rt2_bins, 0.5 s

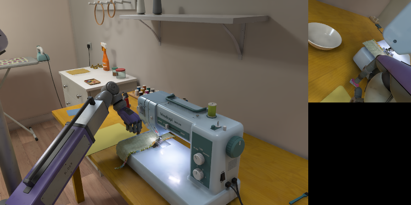R 364 475 30, 2 3 -100, 84 -54 0, 3, tips 17 30 104, 20 59 121, 6 36 87, -9 32 78, -18 33 70. Camera 467 -530 579, -1 93 -37, 100 0 -2

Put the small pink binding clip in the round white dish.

0 128 126 125 128 128 128 243 128 128 128 129 130 129 128 128 128 128 128 128 128 128 128
